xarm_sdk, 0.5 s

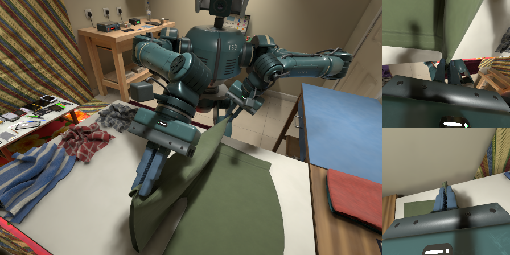R 756 -193 1007, 67 -33 -67, -45 -90 0, 5. L 405 32 914, -18 -29 -94, -49 -80 34, 8. Base. Camera 930 -132 1275, -78 5 -62, 0 100 7
right.set_servo_cartesian([756.2, -193.0, 1007.0, 179.9, -48.1, -26.4])
right.set_gripper_position(38)
left.set_servo_cartesian([405.2, 32.1, 913.7, 160.0, -0.2, -31.4])
left.set_gripper_position(65)
base.move(0.0, 0.0, 0.0)

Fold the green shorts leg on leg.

right.set_servo_cartesian([731.7, -241.0, 1007.0, 179.7, -48.1, -28.5])
right.set_gripper_position(53)
left.set_servo_cartesian([391.5, -0.6, 913.7, 160.0, -0.2, -33.6])
left.set_gripper_position(39)
base.move(13.9, 15.7, 2.2)
